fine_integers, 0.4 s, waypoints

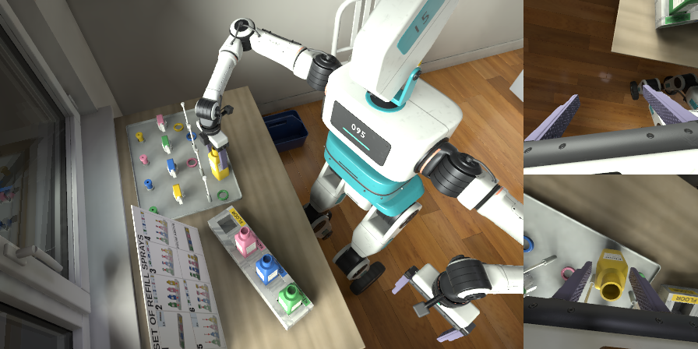R 392 -390 106, -1 0 -100, -1 100 0, 76. L 300 410 253, 0 0 -100, 0 -100 0, 128. Base. Camera 717 356 1168, -32 -46 -83, -80 60 -2
39196,-39004,10632,210,-31355,1,7580,30013,40957,25304,31412,3,0,12800,0,0,0

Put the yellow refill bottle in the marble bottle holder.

39206,-38967,9713,202,-31407,-18,7580,30016,40928,25311,31411,5,1,12800,-1,-4,-4
